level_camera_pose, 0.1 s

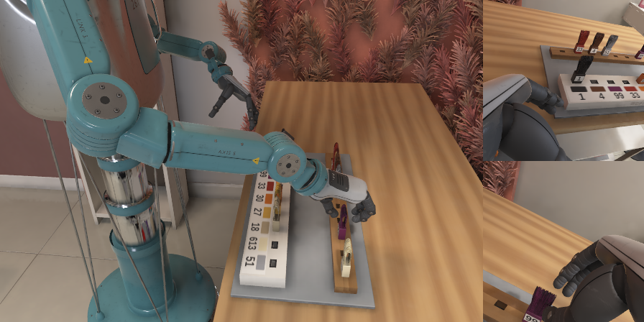R 184 520 624, 15 94 31, 98 -10 -17, 25, tips 15 27 124, 21 67 125, 4 67 125. L -44 522 1053, -24 60 -76, -96 -27 8, 96, tips 15 12 123, 21 -106 124, 4 -106 125. Base. Camera 620, -2 53 85, 100 3 0
R546630406515594531598490483025t500500500i500500500m500500500 L489631513476560424404473508096t500500500i500500500m500500500 B500500500

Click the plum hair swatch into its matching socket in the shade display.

R547638408515594531598490483020t500504499i500497499m500499500
